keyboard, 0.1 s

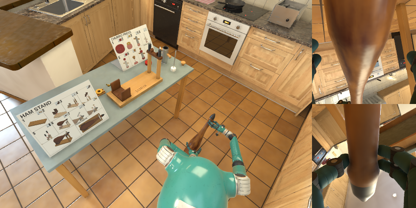R 584 1334 977, -73 -4 68, -60 -44 -66, 35, tips 0 -27 145, 12 24 146, -12 26 147. L 442 1547 820, 24 41 88, -90 -24 37, 125, tips 0 71 146, 12 -71 147, -12 -71 147. Base. Camera 1788, 3 75 66, 100 -5 0

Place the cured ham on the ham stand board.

R> x15 L> a13 f15 s8 k2 e3 l1 x1
